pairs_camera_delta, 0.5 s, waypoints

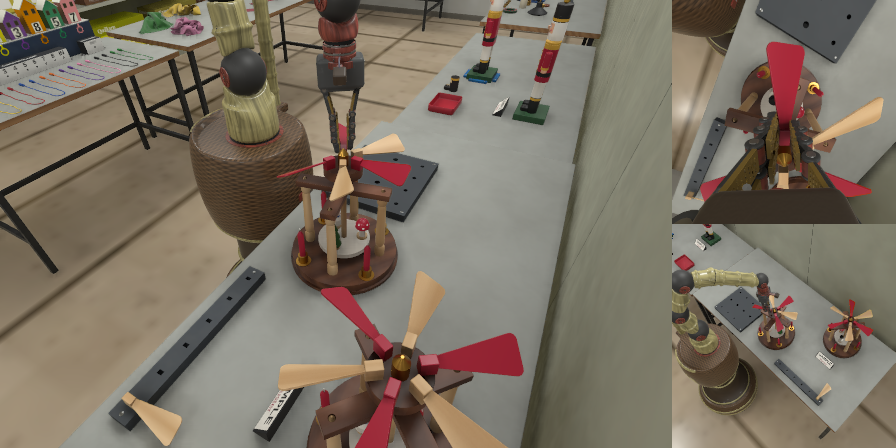R 16 -185 866, 5 79 62, 100 -5 -1, 15. Base. Camera 726, -3 -75 -66

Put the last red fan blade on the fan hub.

position x=+0 y=+0 z=+1 rotation rx=+0.5 ry=-0.2 rz=+0.3 grip=+15 | base forward=+0 left=+0 turn_left=+0.0
